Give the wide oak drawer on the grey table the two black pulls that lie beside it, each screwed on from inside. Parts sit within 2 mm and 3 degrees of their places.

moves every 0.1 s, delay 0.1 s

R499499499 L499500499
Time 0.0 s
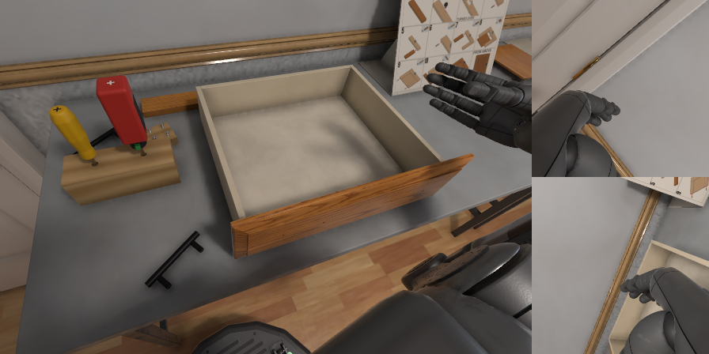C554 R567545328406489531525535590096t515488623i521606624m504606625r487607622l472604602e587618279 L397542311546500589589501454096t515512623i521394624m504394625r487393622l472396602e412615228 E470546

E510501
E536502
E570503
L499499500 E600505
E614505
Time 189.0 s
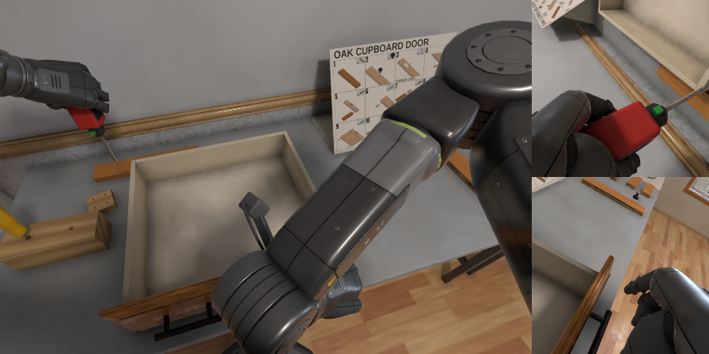C550 R519607286493597521596501529072t515487623i515606624m507543574r490540566l479539559e555535309 L402578365460562567408476468015t521468623i524426626m505451611r490463602l479460600e365547258 E505548

R502499499
L500500500502499501500
hold
hold
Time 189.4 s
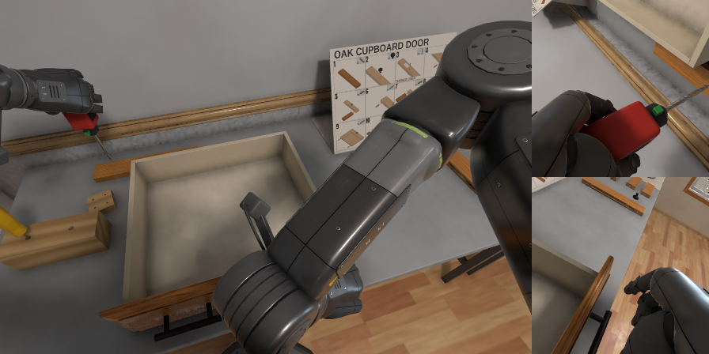C550 R519607286493597521596501529072t515487623i515606624m507543574r490540566l479539559e555535309 L399579367456556571410475464014t521468623i524426626m505451611r490463602l479460600e364548257 E505548

hold
B496499503
B484495513
B469491526
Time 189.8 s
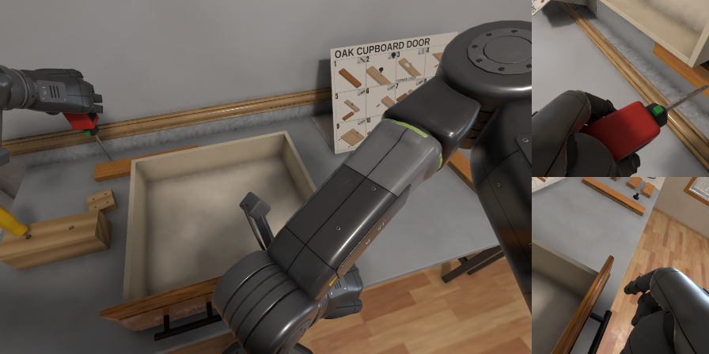C551 R519607285493598521596501529072t515487623i515606624m507543574r490540566l479539559e555535307 L399580366456556570410475464014t521468623i524426626m505451611r490463602l479460600e365548255 E505548

B456486537
B451485541
B453485539
B464489529
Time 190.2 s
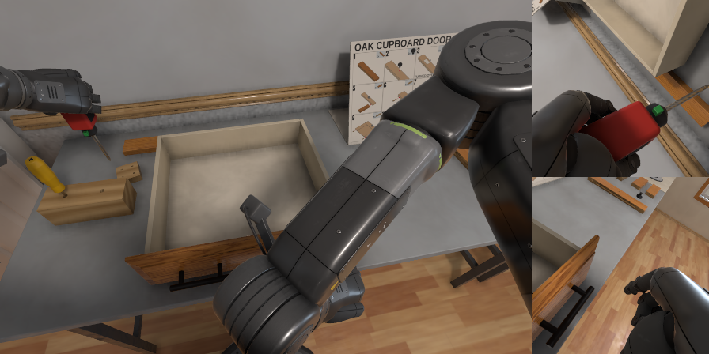C550 R519607286493597522596500529072t515487623i515606624m507543574r490540566l479539559e555535310 L399578367456555571410475464014t521468623i524426626m505451611r490463602l479460600e365548258 E505548

B481494515
hold
hold
hold
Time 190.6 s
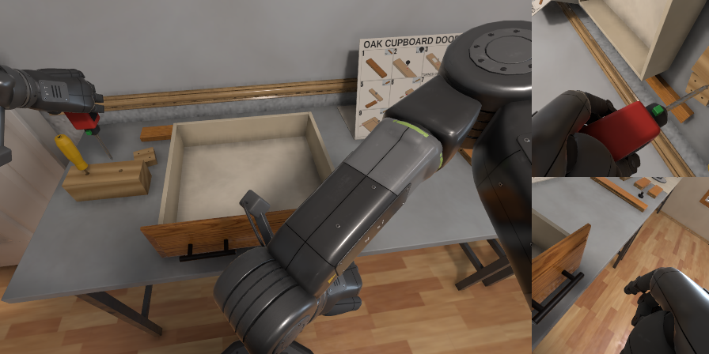C550 R519607287493597521596501529072t515487623i515606624m507543574r490540566l479539559e555535309 L399580368456556570410475464014t521468623i524426626m505451611r490463602l479460600e364548258 E505548

hold
hold
hold
hold
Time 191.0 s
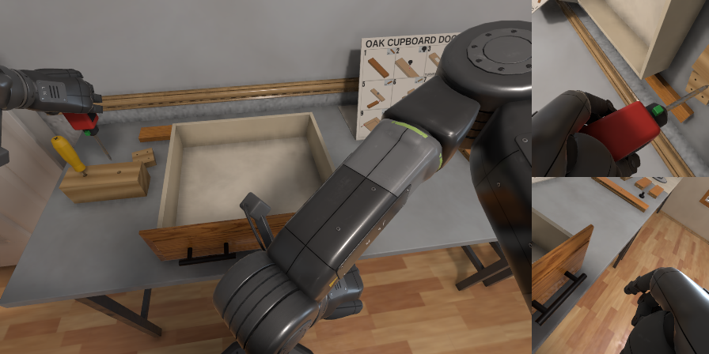C550 R519607286493597522596501529072t515487623i515606624m507543574r490540566l479539559e555535309 L399579367456555571410475464014t521468623i524426626m505451611r490463602l479460600e364548258 E505548

hold
hold
hold
hold
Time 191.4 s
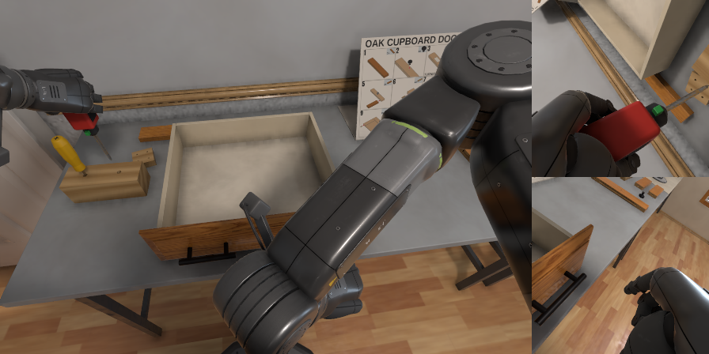C550 R519607286493597521596501529072t515487623i515606624m507543574r490540566l479539559e555535308 L399580367456556571410475464014t521468623i524426626m505451611r490463602l479460600e364548257 E505548

hold
hold
hold
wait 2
L501504499
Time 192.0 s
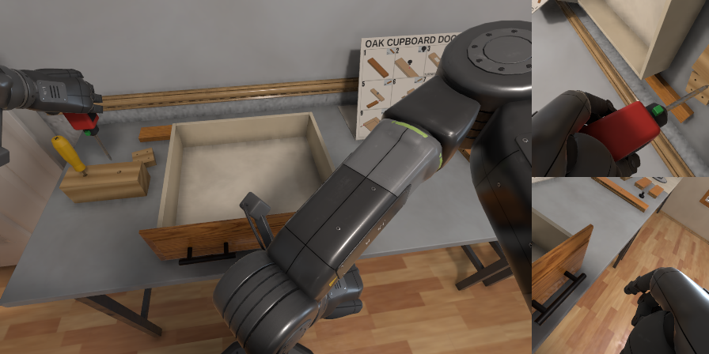C550 R519607286493597521596501529072t515487623i515606624m507543574r490540566l479539559e555535309 L399580367456556571410475464014t521468623i524426626m505451611r490463602l479460600e364548257 E505548

L501511499
L501516499
L501516499
L501516499
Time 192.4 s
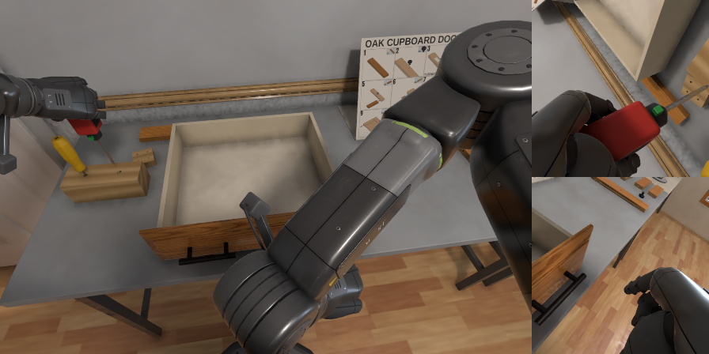C550 R519607286493597521596501529072t515487623i515606624m507543574r490540566l479539559e555535309 L399585367456556570410475464014t521468623i524426626m505451611r490463602l479460600e364549257 E505548

L501515499501501500500
L501512499
L501509498
L501507499
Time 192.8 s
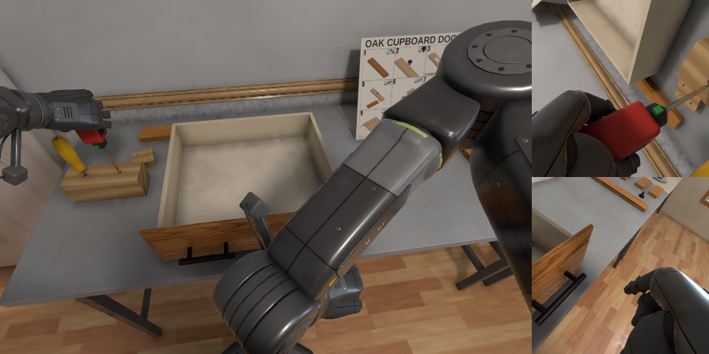C550 R519607286493597521596501529072t515487623i515606624m507543574r490540566l479539559e555535309 L398590367457555571410475464014t521468623i524426626m505451611r490463602l479460600e364550257 E505548

L501507499
L501504499
hold
hold
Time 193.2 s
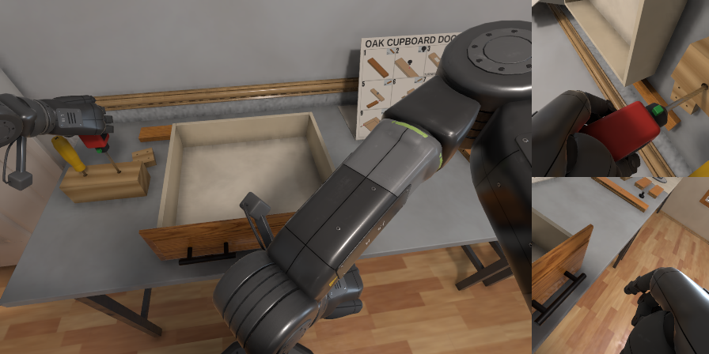C550 R519607286493597521596501529072t515487623i515606624m507543574r490540566l479539559e555535309 L398593367457555571410475464014t521468623i524426626m505451611r490463602l479460600e364550257 E505548

hold
L502506499
L501514499
L501522499
L501522500
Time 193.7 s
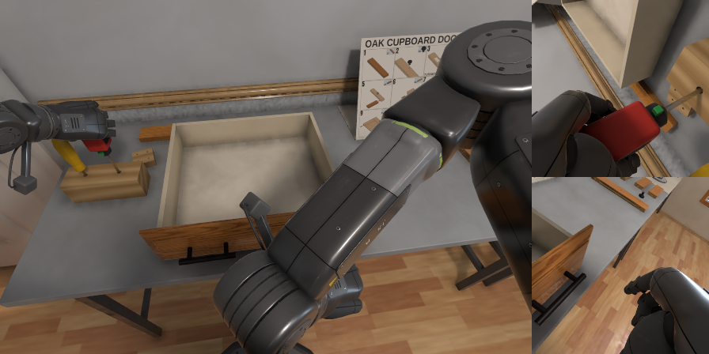C550 R519607286493597521596501529072t515487623i515606624m507543574r490540566l479539559e555535309 L398597367457555571410475464014t521468623i524426626m505451611r490463602l479460600e364550257 E505548

L502521499
L502518499
L502513499
L501509499
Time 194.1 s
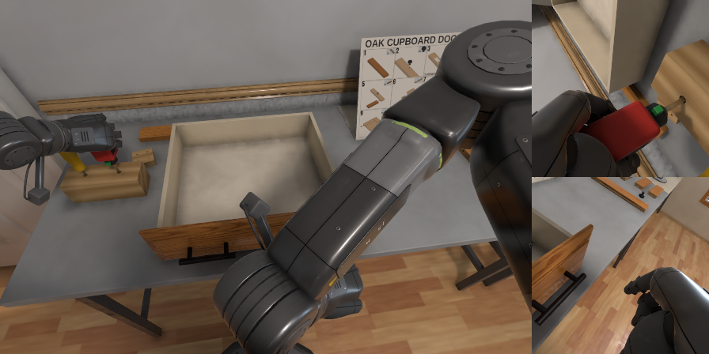C550 R519607286493597521596501529072t515487623i515606624m507543574r490540566l479539559e555535309 L398605367457555571410475465014t521468623i524426626m505451611r490463602l479460600e365551259 E505548

hold
L501500499
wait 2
Lt498482494i499508499m500504497r500504496l502501499
L501499500t499494499i500503500m500502499r500501498l501500500
Lt500501500i500499500m500499500r500499500l500499500
Lt500501500i500499500m500499500r500499500l499499500
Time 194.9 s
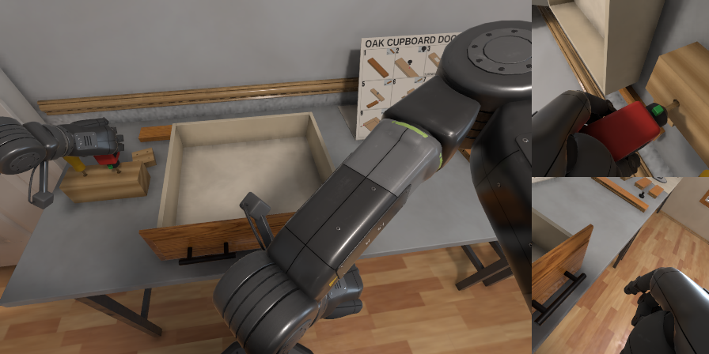C550 R519607286493597521596501529072t515487623i515606624m507543574r490540566l479539559e555535309 L398607367457555571410475465016t522469623i524425626m505451612r490463602l478460600e365551259 E505548

L501499499t499501500i500499500m500498500r500499500l499499500
Lt499501500i500498500m500498500r500498500l499499500
Lt497509501i499495500m500489506r500489507l496491504
Lt494517501i499490499m500478510r499470515l496470507
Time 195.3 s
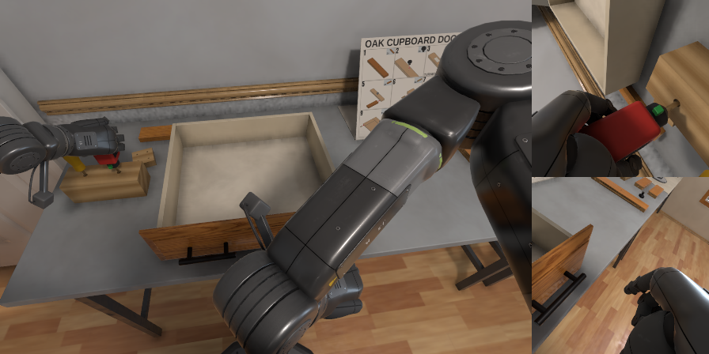C550 R519607286493597521596501529072t515487623i515606624m507543574r490540566l479539559e555535309 L398607367457555571410475465020t522471623i524423626m505449612r490461603l477458601e365551259 E505548

Lt493524500i497486499m499474510r499464516l498458507
Lt495522500i498485500m499476507r499468510l500461504
Lt498516500i498489500m499478503r499475504l500474499
Lt500507500i499493500m500485501r499483501l500490498
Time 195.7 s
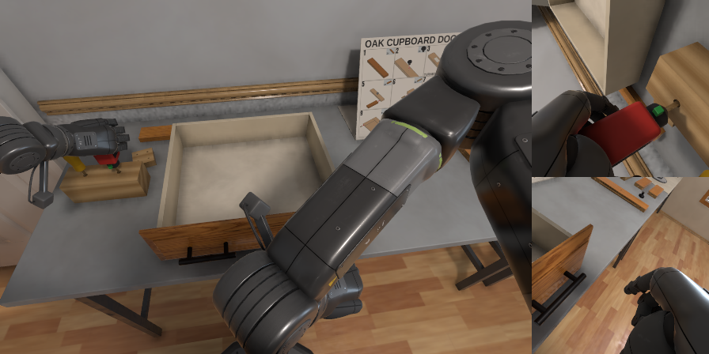C550 R519607286493597521596501529072t515487623i515606624m507543574r490540566l479539559e555535309 L398607367457555571410475465064t515494624i522408625m504422624r488425620l473417609e365551259 E505548

Li499499500m500491500r499488501l500495498
Li500502500
Li500504500r500497500
hold
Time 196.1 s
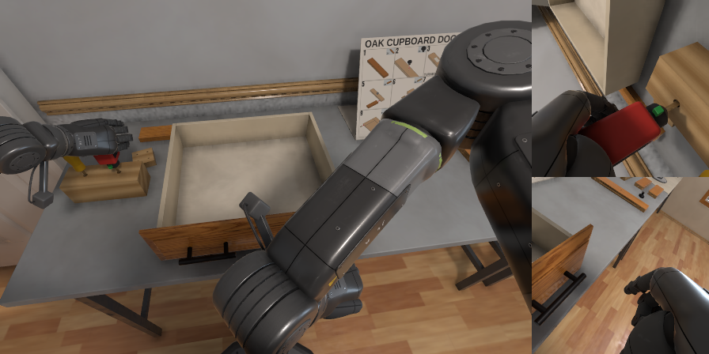C550 R519607286493597521596501529072t515487623i515606624m507543574r490540566l479539559e555535309 L398607367457555571410475465080t515501624i521406625m504406625r487406622l472405607e365551259 E505548

hold
L504495494m500499500
L508490489
L511485483
L513483480
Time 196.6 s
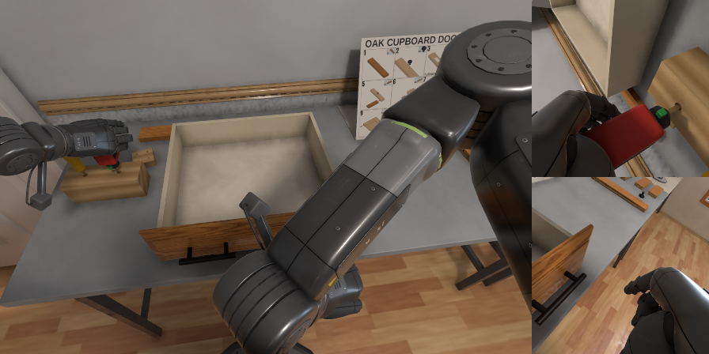C550 R519607286493597521596501529072t515487623i515606624m507543574r490540566l479539559e555535309 L400605364457555571410475465080t515501624i521406625m504406625r488406622l472405607e364551257 E505548

L514480478
L514476478
L515470478
L515468478
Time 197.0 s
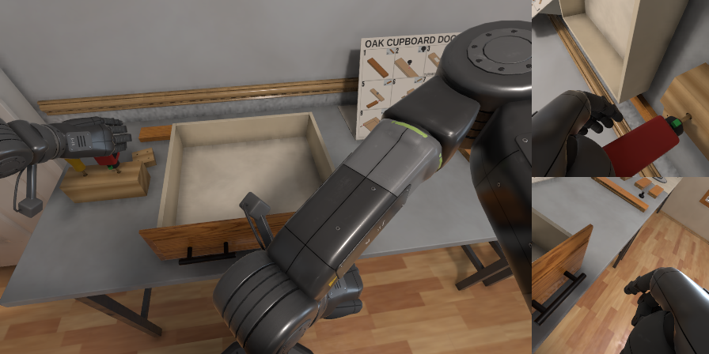C550 R519607286493597521596501529072t515487623i515606624m507543574r490540566l479539559e555535309 L405596356457555571410475465080t515501624i521406625m504406625r488406622l472405607e363552250 E505548

L512471482
L509479487
L505488493
hold
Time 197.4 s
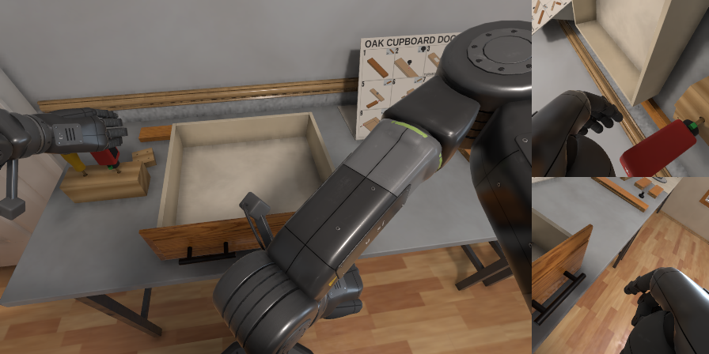C550 R519607286493597521596501529072t515487623i515606624m507543574r490540566l479539559e555535309 L408588350457555571410475465080t515501624i521406625m504406625r488406622l472405607e362552247 E505548

hold
hold
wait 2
L502499501
hold
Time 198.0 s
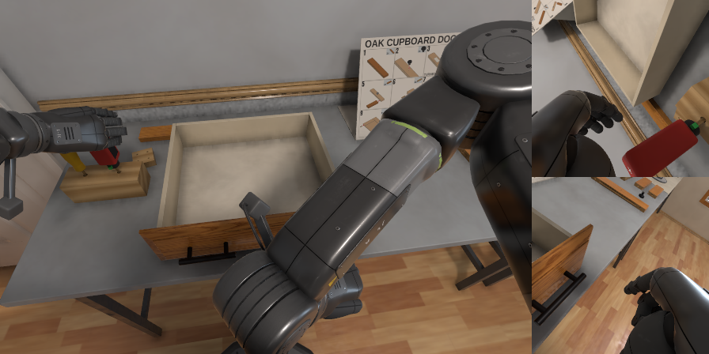C550 R519607286493597521596501529072t515487623i515606624m507543574r490540566l479539559e555535309 L409587350457555571410475464080t515501624i521406625m504406625r488406622l472405607e362552247 E505548

hold
hold
hold
hold
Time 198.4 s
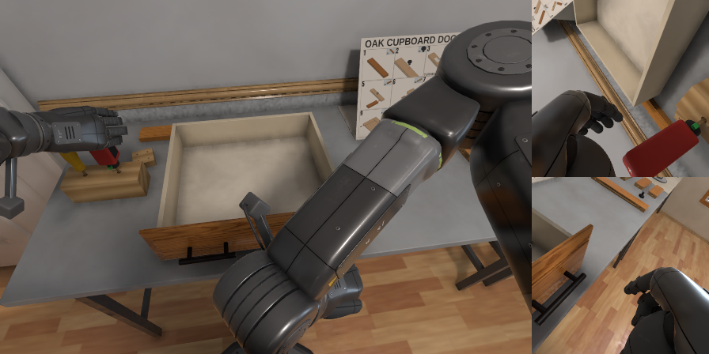C550 R519607286493597521596501529072t515487623i515606624m507543574r490540566l479539559e555535309 L409587350457555571410475464080t515501624i521406625m504406625r488406622l472405607e362551247 E505548

hold
hold
hold
hold
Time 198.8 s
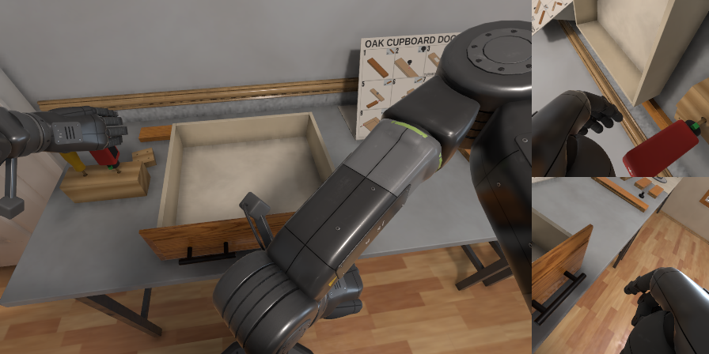C550 R519607286493597521596501529072t515487623i515606624m507543574r490540566l479539559e555535309 L409587350457555571410475465080t515501624i521406625m504406625r488406622l472405607e362551247 E505548

done
